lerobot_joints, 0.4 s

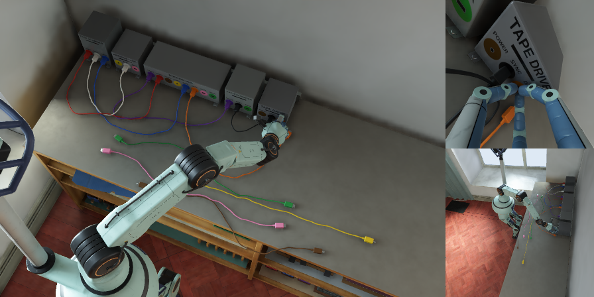R joints 32 63 67 -69 -30 112, 719 -347 875, 85 -2 -53, 24 -87 42, 6, tips 0 -13 145, 4 3 144, -13 7 148. Torso joints 286. Base. Camera -206 -454 2512, 41 15 -90, 36 -93 0
{"j1.pos": 32.3, "j2.pos": 62.8, "j3.pos": 67.4, "j4.pos": -68.8, "j5.pos": -30.0, "j6.pos": 112.3, "grip.pos": 4, "thumb_x.pos": 0.0, "thumb_y.pos": -13.0, "thumb_z.pos": 144.8, "index_x.pos": 4.5, "index_y.pos": 3.4, "index_z.pos": 143.7, "middle_x.pos": -13.0, "middle_y.pos": 7.3, "middle_z.pos": 147.9, "t1.pos": 285.7, "forward.pos": 0.0, "left.pos": 0.0, "turn_left.pos": 0.0}

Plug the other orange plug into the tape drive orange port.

{"j1.pos": 32.1, "j2.pos": 62.9, "j3.pos": 67.2, "j4.pos": -68.8, "j5.pos": -29.8, "j6.pos": 112.3, "grip.pos": 17, "thumb_x.pos": 0.0, "thumb_y.pos": -20.2, "thumb_z.pos": 145.9, "index_x.pos": 23.8, "index_y.pos": 13.6, "index_z.pos": 147.9, "middle_x.pos": -17.7, "middle_y.pos": 10.4, "middle_z.pos": 146.2, "t1.pos": 285.7, "forward.pos": 0.0, "left.pos": -0.1, "turn_left.pos": 0.0}
